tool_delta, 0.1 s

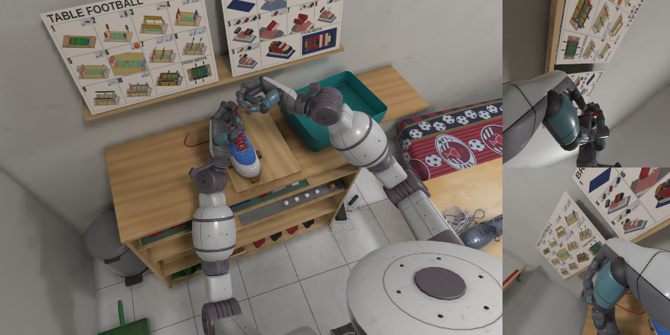R -37 666 651, -92 17 -36, -37 -1 93, 0, tips 24 50 134, 28 65 137, 8 56 79. L -36 702 655, 65 -76 11, 29 12 -95, 7, tips 24 -39 133, 26 -77 136, 9 -54 93. Base. Camera 1826, 0 84 54, 100 0 0

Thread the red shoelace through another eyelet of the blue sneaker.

R500500501t501510495i502489494m500500500 L500502503500500500501t500500499i500500500m499500500 B500500500
